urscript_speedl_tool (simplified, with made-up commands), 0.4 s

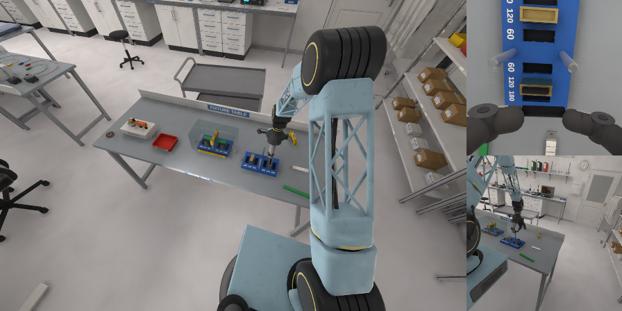R 228 810 630, 0 100 -1, 30 1 95, 37, tips 0 -32 159, 30 99 174, 0 28 161, -30 99 174. Base. Camera 963, 0 81 59, 100 0 0

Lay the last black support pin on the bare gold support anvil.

speedl(in_tool([0.205, -0.028, 0.078, 0.05, 0.00, 0.01]), a=5)
rq_move(218)
set_thumb([0.000, 0.000, 0.000])
set_index([0.000, -0.005, 0.001])
set_middle([0.000, 0.000, 0.000])
set_ring([0.000, -0.005, 0.003])
set_base([0.000, 0.000, 0.000])
